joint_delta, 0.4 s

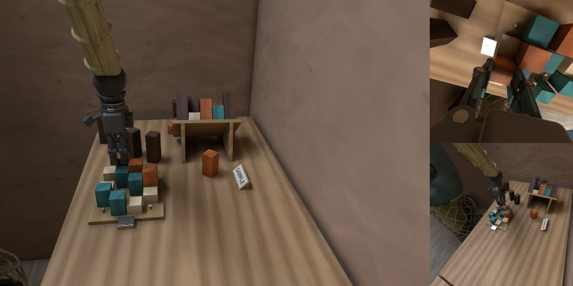R joints 139 25 17 127 -66 -33 83, 587 -214 92, 1 1 -100, -41 -91 -1, 37. Torso joints 654. Base. Camera 334 -1075 591, 50 73 -47, 83 -55 3

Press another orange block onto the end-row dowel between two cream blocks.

R501502503499502496493513 B500500500
